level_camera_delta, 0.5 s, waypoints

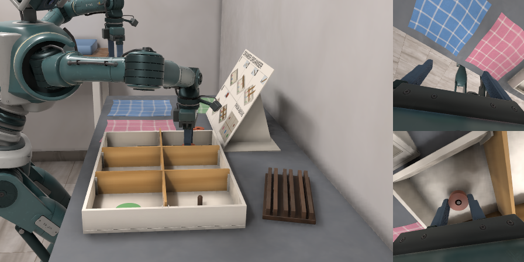R -15 482 1292, 0 100 0, -8 0 -100, 40. L -303 296 1722, 0 100 0, 42 0 -91, 110. Base. Camera 1321, 1 32 95, 100 -2 0

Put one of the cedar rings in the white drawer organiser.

R500516500500500500494 L500500500 B500500500
